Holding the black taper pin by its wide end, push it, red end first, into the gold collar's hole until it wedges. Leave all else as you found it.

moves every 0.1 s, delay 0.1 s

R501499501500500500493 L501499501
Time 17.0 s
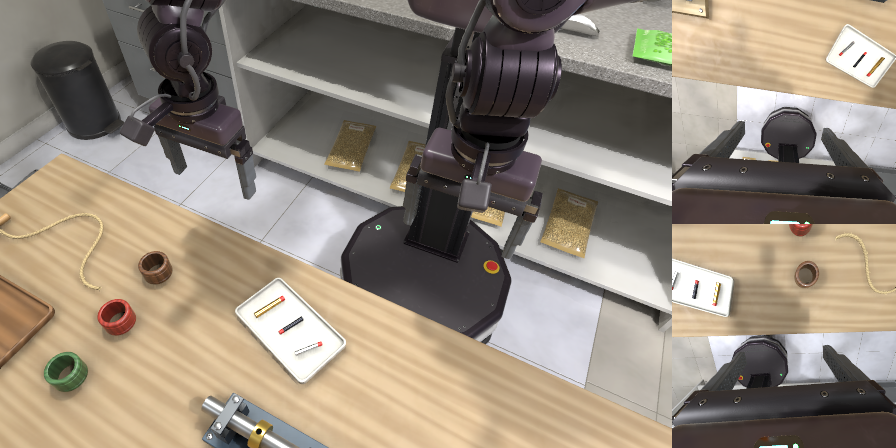C550 R456625372500600500409500541110e446523440 L537614339500600500409500542110e609529348

R500499503497500501500
R499498506493499503487
R496495511488498505500
R494493517482498507493
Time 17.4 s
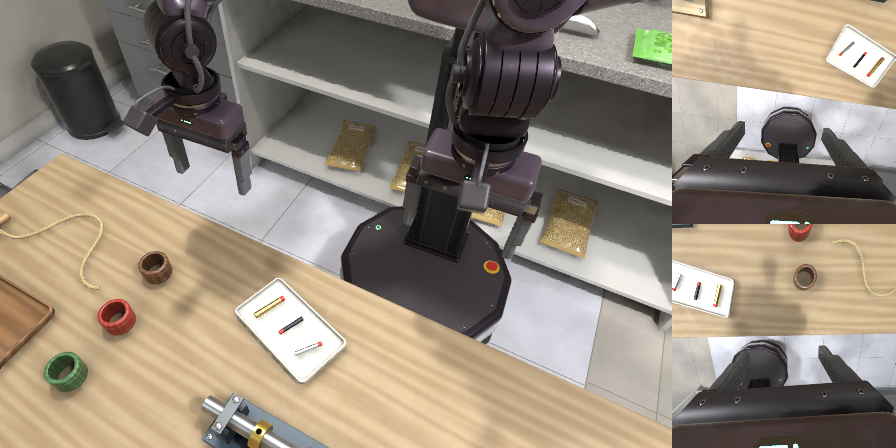C550 R456625374497600493408500540097e445523444 L537614339500600500409500542110e609529348

R494491521478498509500
R495490522476498509500e490527572
R497491518478499508493e496535569
R501494511483499505500e501538551
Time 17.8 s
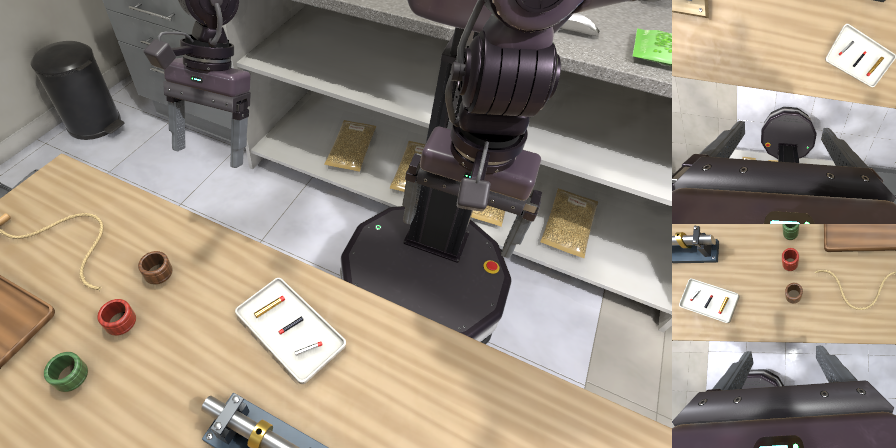C550 R452620384485589456407502537083e438536480 L537614340500600500409500542110e609529348

R502496506488499504500e504547540
R503497504490499503500
R504497505490499503493
R506496504487499503500e532573536
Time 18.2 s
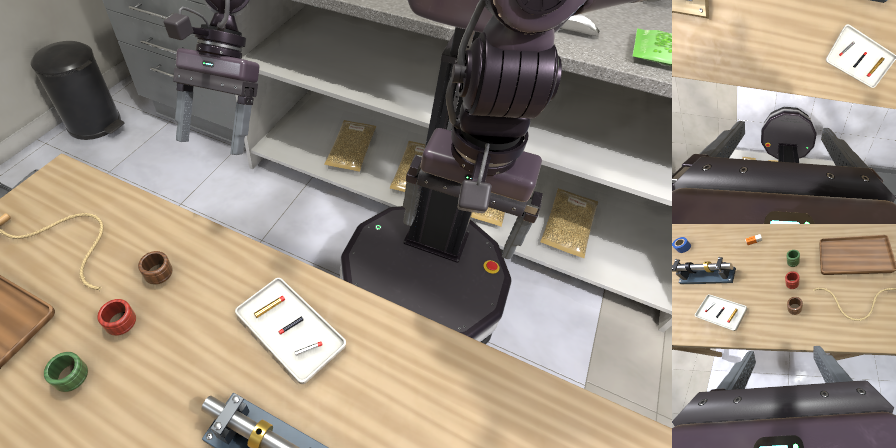C550 R453619385482580442406504535077e441555494 L537614339500600500409500542110e609529348

R509497503485500503494e542561537
R510499498486501503500e537541529
R512501492488501503493 L502500500
R515505485492502501500
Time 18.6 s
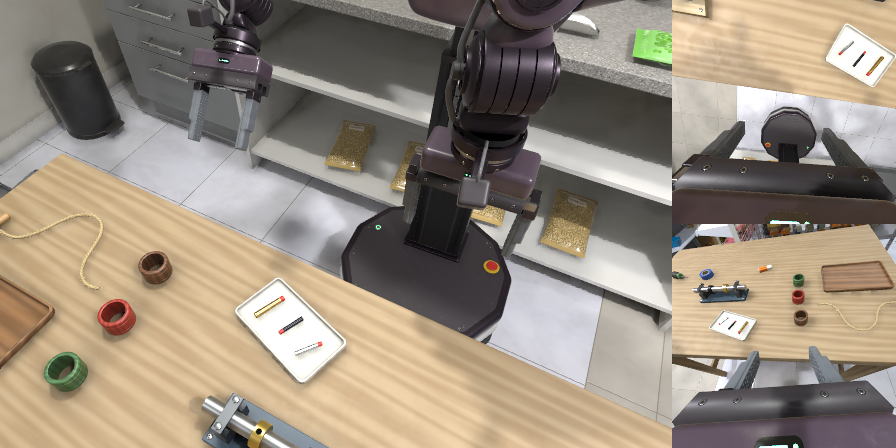C550 R457618385479565427406507534064e457582509 L537614340500600500409500542110e609529348

R517507480495502499493
R518510476498502497500
R519513474500503496494e491523465
R520515471503504495500e506544456
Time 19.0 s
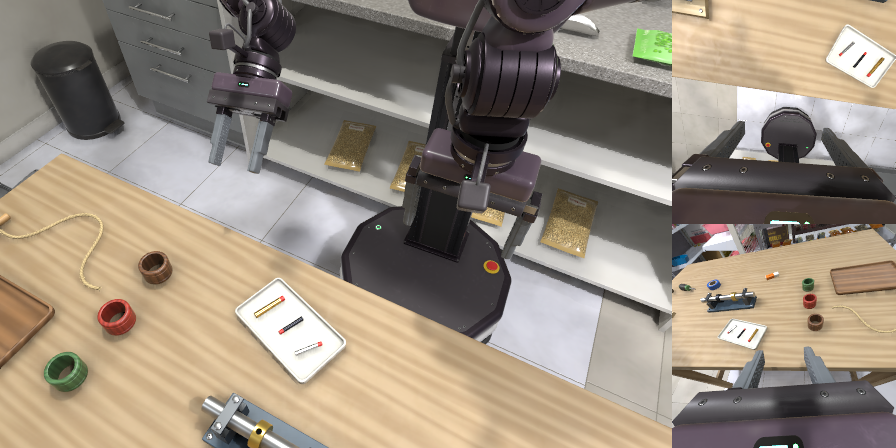C550 R464623375478562425408512537050e457587505 L537614339500600500409500542110e609529348

R523517469507504494493e515552444
R524518466510504493500e524551430
R523519464512505492493
R520515470511505493500e533531428
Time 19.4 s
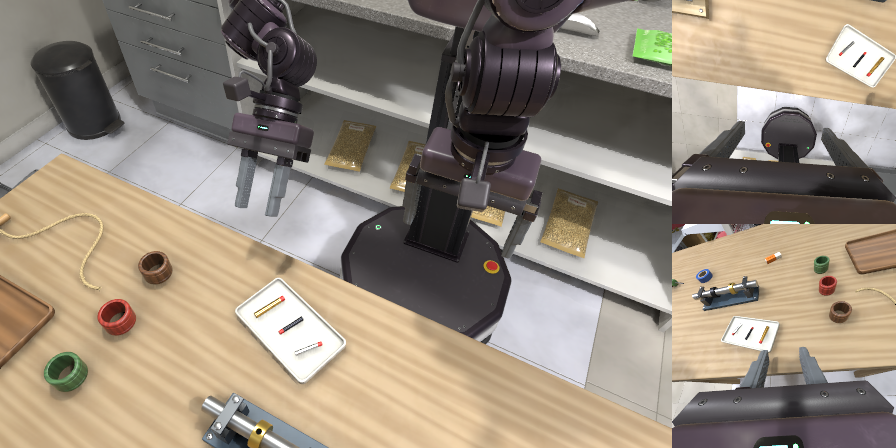C550 R473631360479572434412516545037e463608481 L537614340500600500409500542110e609529348

R514510480509504495500e526516445
R510509486508503496500e527511454
R509507486507503496500e539512457 L501499503
R509507484508504495493e561515456
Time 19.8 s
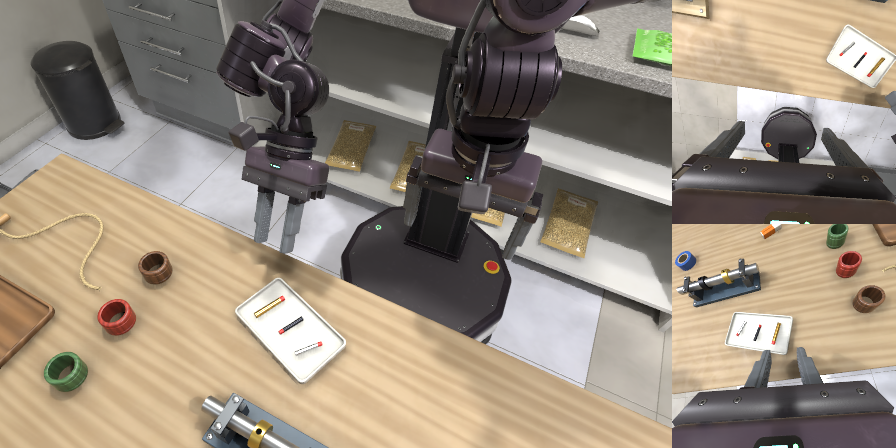C550 R479636350481582446416516552036e476618455 L538614339500600500409500542110e609529348

R511511483510504494500e570507455
R514513482513505494500e553496459
R513511484513505495500e528490469
R507505491508503497500e507495488
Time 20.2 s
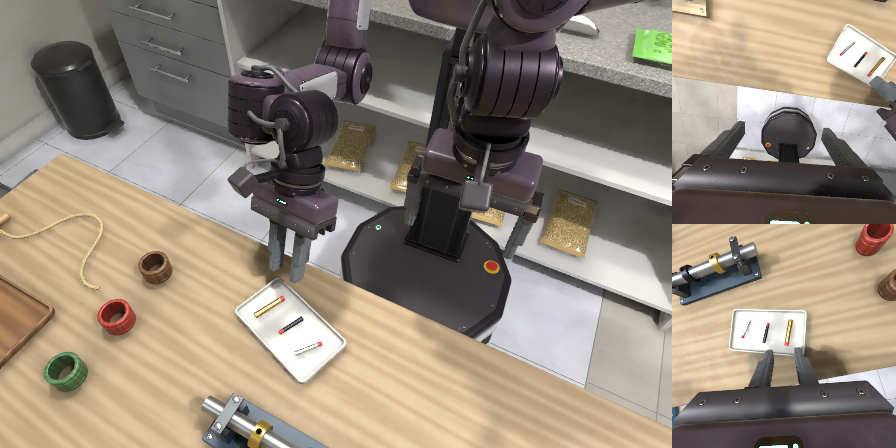C550 R484641342487591461421514560029e503620436 L538614339500600500409500542110e609529348

R501501499e497502504
Re493504510
Re493504510
Re494504510
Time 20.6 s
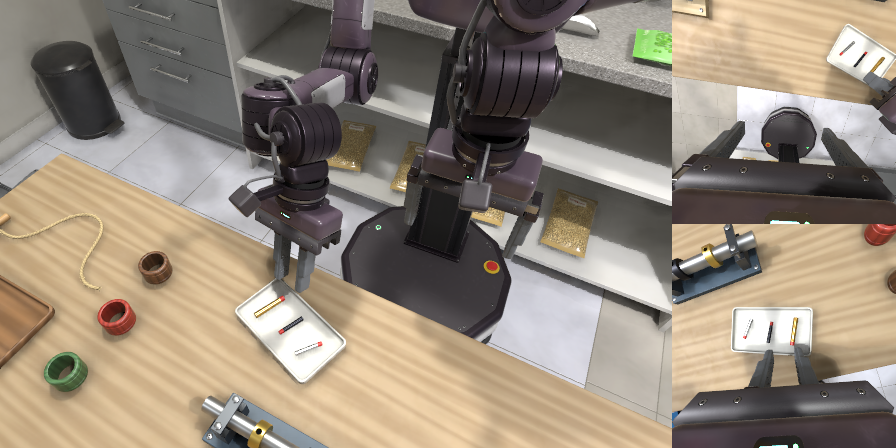C550 R485642341488593466423512562029e506620435 L538614340500600500409500542110e609529348

hold
Re495502508
hold
Re495502507
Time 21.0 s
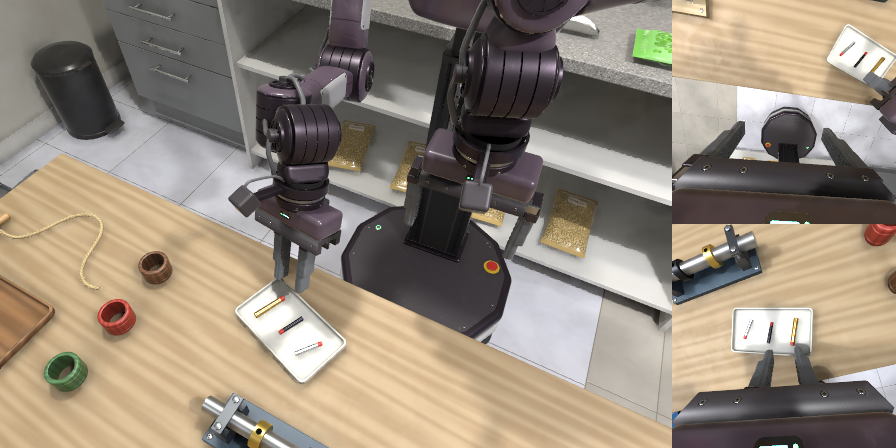C550 R485643341487593466423512562029e505622439 L538614339500600500409500542110e609529348

R503503496504502498494
R508510486514506493500
R511510481519508491487
R511507485518507492500
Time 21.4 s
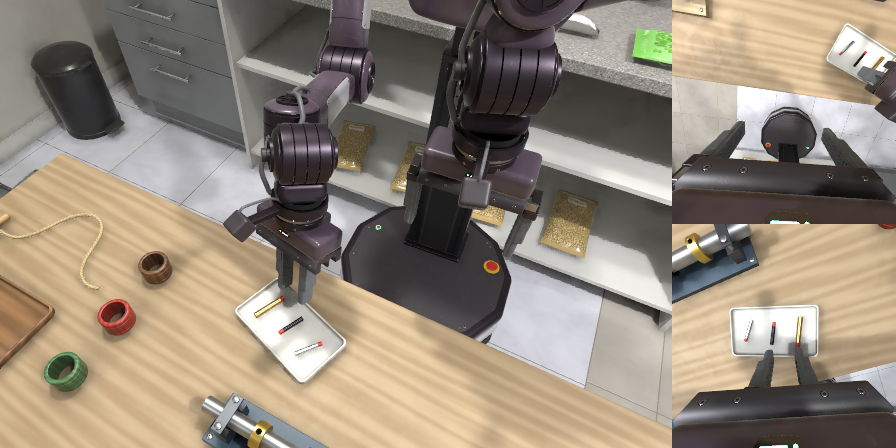C550 R487645336493598480427509568029e505619434 L538614340500600500409500542110e609529348

R507504493514506494500
R504500499509504497500
R501499502504502498500
R501500502
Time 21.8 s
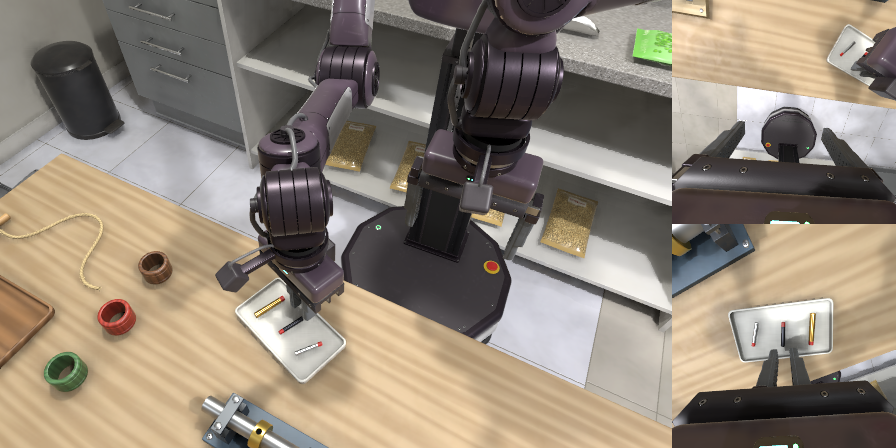C550 R490647333500600500433500575016e506611420 L538614339500600500409500542110e609529348

R500502501500500500500
hold
R500500501
hold
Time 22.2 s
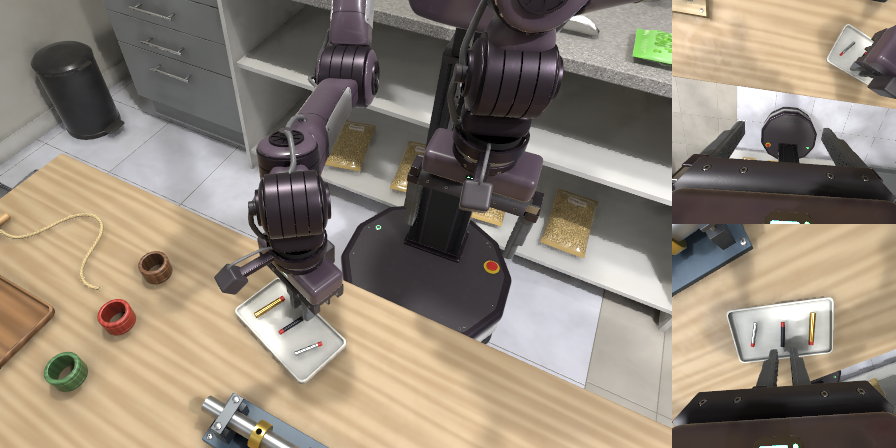C550 R490648333500600500433500575016e505611420 L538614339500600500409500542110e609529348

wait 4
R500499502
hold
hold
hold
R500501501
R500504500
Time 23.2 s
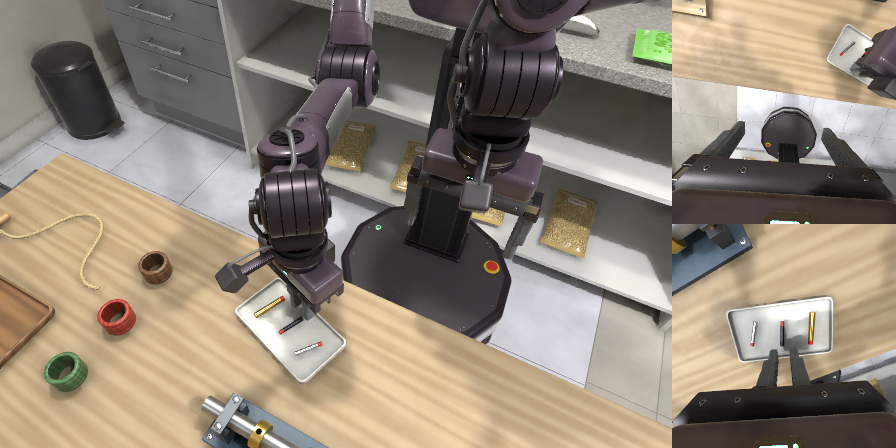C550 R490648333500600500433500575016e506611420 L538614339500600500409500542110e609529348

R499506499
R499506499
R500506501
R500505502
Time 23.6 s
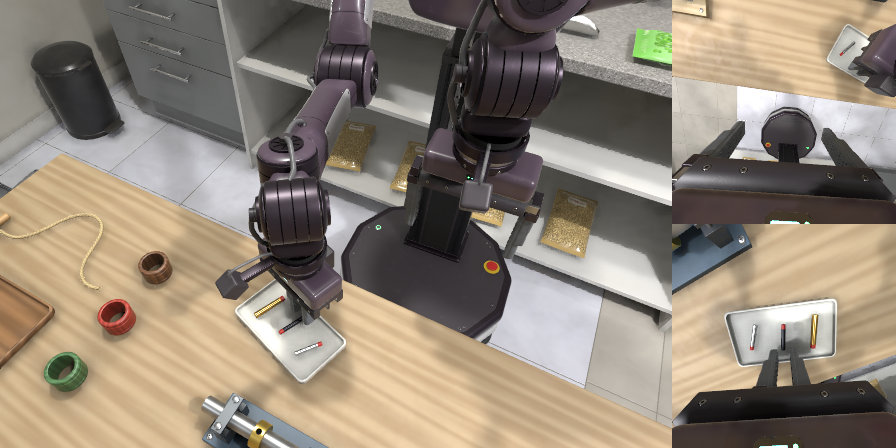C550 R490651332500600500433500575016e505611420 L538614339500600500409500542110e609529348

R501504502
R501502502
hold
hold
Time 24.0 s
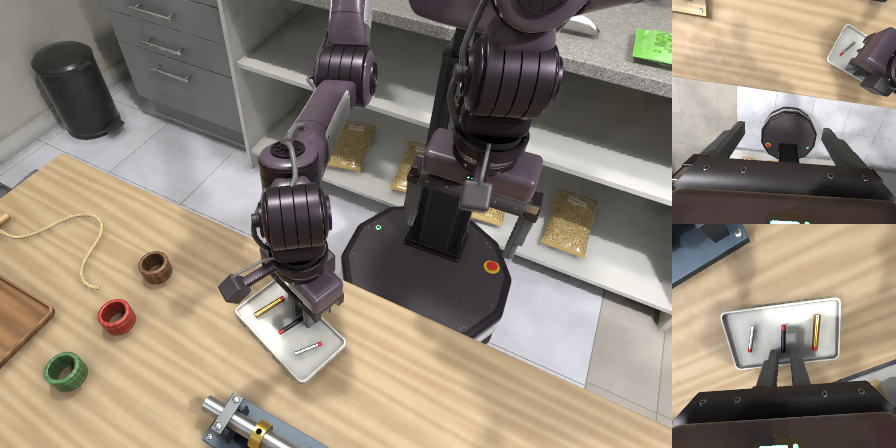C550 R490653333500600500433500575016e505611421 L538614339500600500409500542110e609529348

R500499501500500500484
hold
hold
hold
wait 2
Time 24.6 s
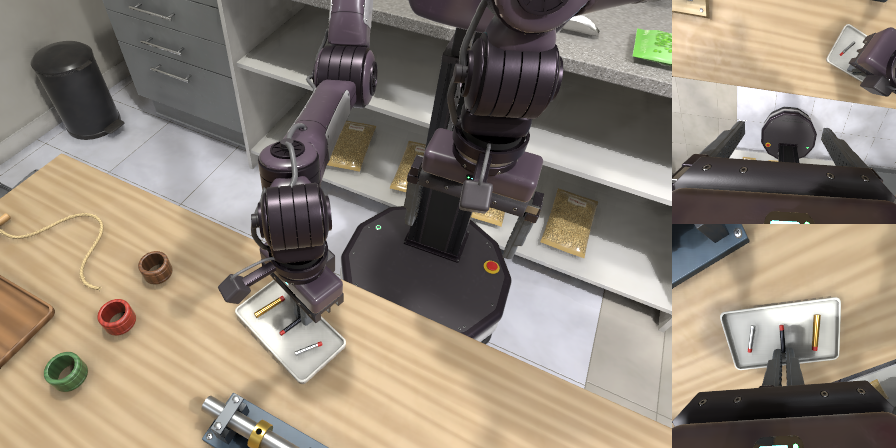C550 R490653333500600500433500575005e505611421 L538614339500600500409500542110e609529348

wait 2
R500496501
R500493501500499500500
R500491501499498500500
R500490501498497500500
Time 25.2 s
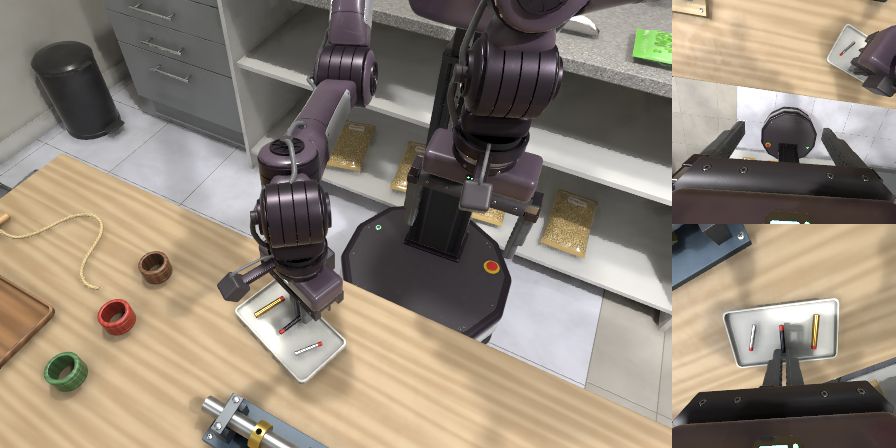C550 R490650333500600499432500574005e505611420 L538614339500600500409500542110e609529348

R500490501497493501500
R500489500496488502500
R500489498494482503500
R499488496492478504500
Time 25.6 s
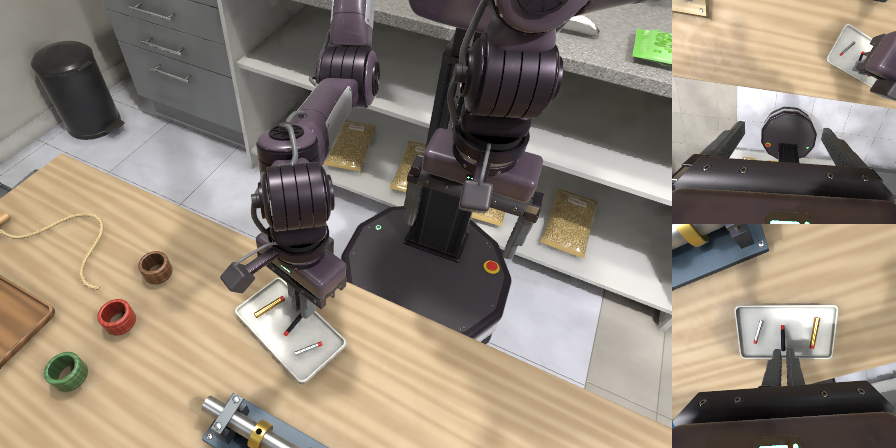C550 R490646332498600492420503560000e506612422 L538614339500600500409500542110e609529348

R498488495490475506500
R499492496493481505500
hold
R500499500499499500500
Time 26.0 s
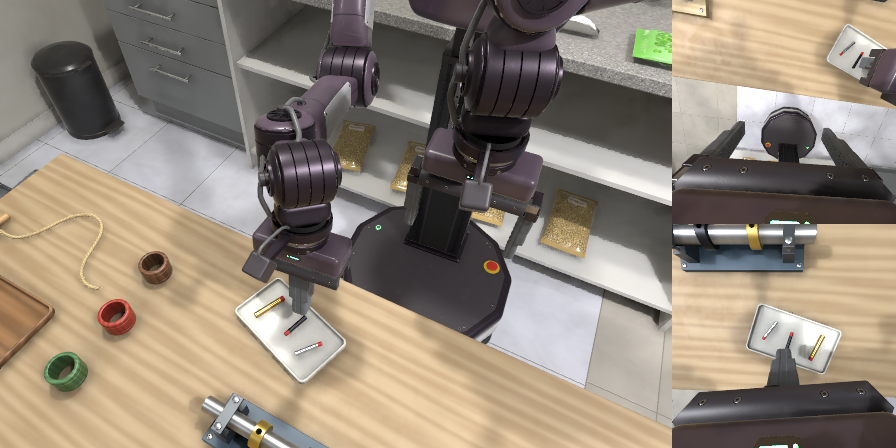C550 R489643330495598482407502537000e506614424 L538614339500600500409500542110e609529348

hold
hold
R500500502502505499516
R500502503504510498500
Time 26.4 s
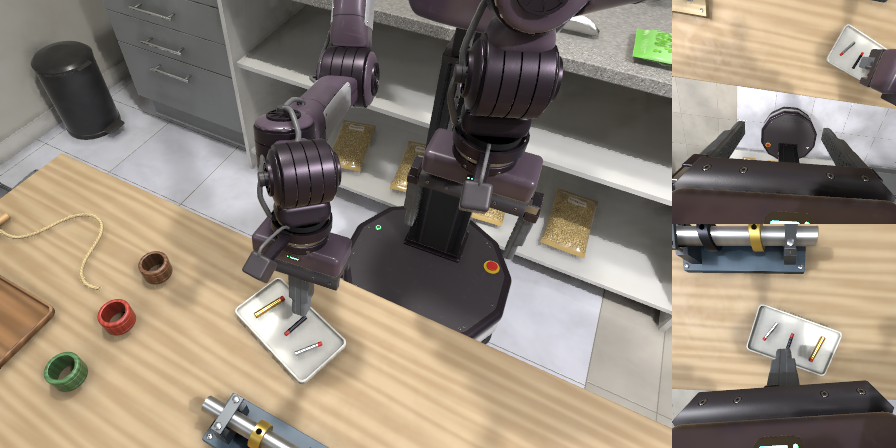C550 R489643330495598483408502539000e506613423 L538614339500600500409500542110e609529348

R501504504506513497500
R501506504507515497500
R501509504507516497500
R501510504506516497500
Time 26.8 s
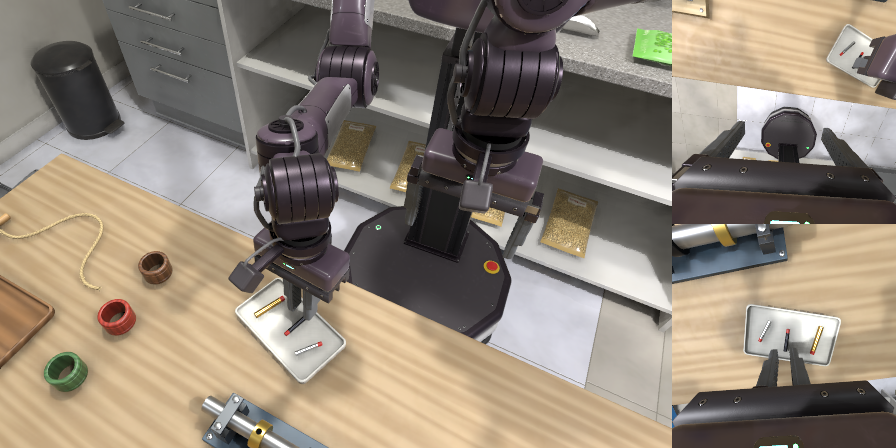C550 R489645331497600492417502556016e505612421 L538614339500600500409500542110e609529348

R501511504505513497500
R501512504503509498500
R500510503502505499500
R500508502
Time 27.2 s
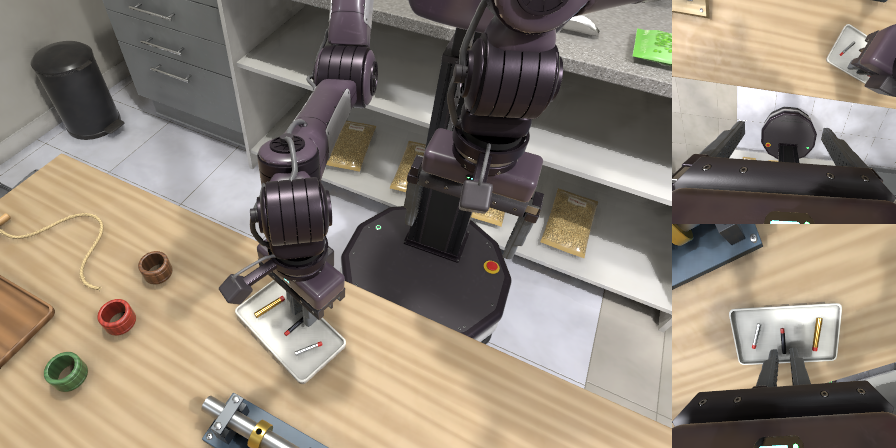C550 R490651332500600500429500570016e505611420 L538614339500600500409500542110e609529348

R501504501
R501503502
hold
hold
